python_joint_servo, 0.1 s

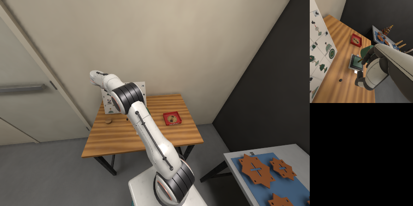R joints -12 43 64 -69 129 94, 650 29 203, -3 1 -100, -60 -80 1, 15, tips 24 41 155, 24 93 156, 9 62 105, -14 57 94, -30 55 85. Torso joints 485. Camera 15 116 797, 64 -36 -68, -49 -87 0
arm.servo_j([-0.217, 0.751, 1.118, -1.208, 2.250, 1.633])
arm.gripper.move(0.015)
arm.move_thumb(0.024, 0.041, 0.155)
arm.move_index(0.024, 0.093, 0.156)
arm.move_middle(0.009, 0.062, 0.105)
arm.move_ring(-0.014, 0.057, 0.094)
arm.move_little(-0.030, 0.055, 0.085)
torso.move(0.485)

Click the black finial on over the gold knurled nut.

arm.servo_j([-0.232, 0.805, 1.142, -1.113, 2.083, 1.749])
arm.move_thumb(0.024, 0.041, 0.154)
arm.move_middle(0.008, 0.062, 0.105)
arm.move_little(-0.029, 0.056, 0.085)
